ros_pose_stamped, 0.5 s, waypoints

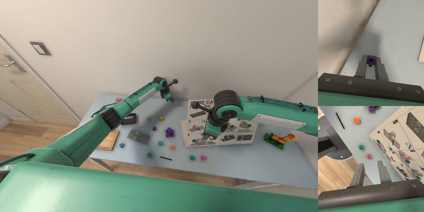R 391 -179 1004, 0 1 -100, 94 -34 0, 32. L 736 -26 842, 16 -43 -89, -95 -30 -2, 19. Base. Head 6 50. Camera 133 6 1488, 64 7 -77, 11 -99 0
right_pose: {position: {x: 0.3911, y: -0.1790, z: 1.0040}, orientation: {x: -0.818, y: -0.576, z: -0.004, w: 0.001}}
right_gripper: {position: 0.0317}
left_pose: {position: {x: 0.7364, y: -0.0264, z: 0.8417}, orientation: {x: 0.781, y: -0.577, z: 0.198, w: 0.130}}
left_gripper: {position: 0.0191}
base: {forward: 0.0000, left: 0.0000, turn_left: 0.000}
head: {pan: 0.110, tilt: 0.873}

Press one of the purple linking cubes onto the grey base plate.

right_pose: {position: {x: 0.3910, y: -0.1783, z: 1.0043}, orientation: {x: -0.818, y: -0.576, z: -0.003, w: 0.000}}
left_pose: {position: {x: 0.6400, y: 0.0552, z: 0.8608}, orientation: {x: 0.545, y: -0.820, z: 0.095, w: 0.145}}
left_gripper: {position: 0.0004}
